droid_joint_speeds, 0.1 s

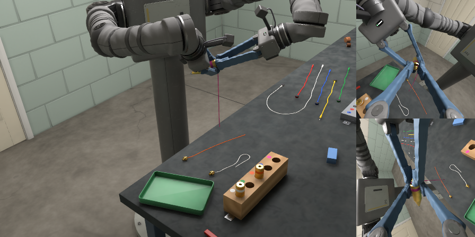R joints 93 8 -70 40 -110 147 -85, 556 6 1167, -57 53 -63, 72 -4 -69, 17. L joints 113 21 -128 58 -138 -106 118, 573 29 1183, -43 -80 -42, -90 43 9, 12. Camera 1484 -338 1594, -83 21 -52, 28 96 -8

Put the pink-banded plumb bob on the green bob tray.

[0.01, -0.01, -0.01, -0.02, 0.00, 0.01, -0.02, 1.00, -0.23, 0.09, 0.47, -0.06, -0.33, -0.05, -1.94, 0.95]
